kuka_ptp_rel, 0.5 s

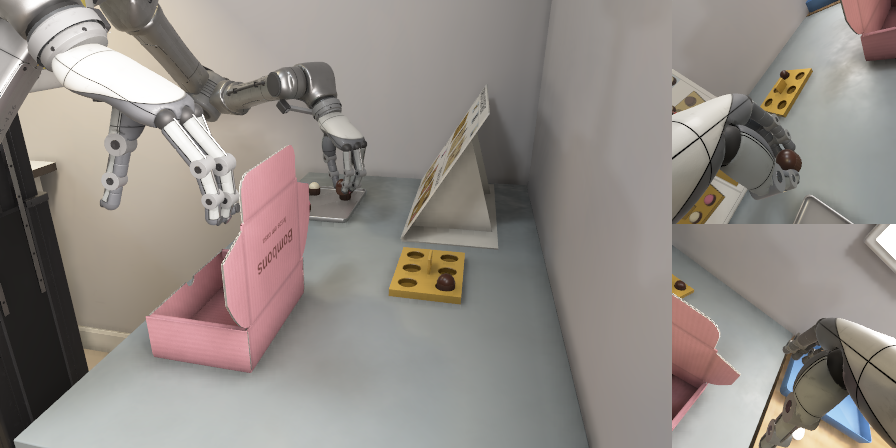R joints 16 27 -10 144 20 -116 34, 490 -276 268, 0 0 -100, 100 0 0, 104, tips 9 -10 133, 25 112 135, 7 113 135, -11 113 131. L joints 1 46 -15 123 47 -65 -1, 511 315 101, 2 -2 -100, -81 58 -3, 22, tips 15 -31 134, 26 -69 136, 7 -69 135, -11 -46 61. Torso joints 833. Base. Camera 773 -688 431, -25 89 -38, 97 26 -2

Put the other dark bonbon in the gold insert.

R: PTP_REL {A1 -0.05, A2 0.00, A3 0.00, A4 0.12, A5 -0.02, A6 -0.04, A7 0.02}
L: PTP_REL {A1 13.14, A2 -13.70, A3 -6.99, A4 -12.05, A5 -18.20, A6 -5.40, A7 14.97}
L: GRIP(7.8)
